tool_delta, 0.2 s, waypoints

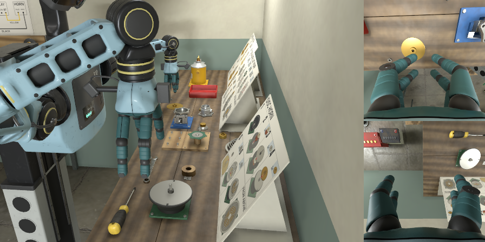R -78 291 530, 0 100 0, 13 0 99, 112, tips 19 -66 131, 19 66 131, -19 66 131, -19 -66 131. L -64 534 1577, 0 100 -2, -18 -2 -98, 26, tips 19 21 131, 19 -21 131, -19 -21 131, -19 21 131. Base. Camera 644, -1 41 91, 100 3 0

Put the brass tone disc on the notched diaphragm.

R500500500t500500500i500500500m500500500r500500500 L482454535503499492501t500500500i500500500m500500500r500499500 B500500500
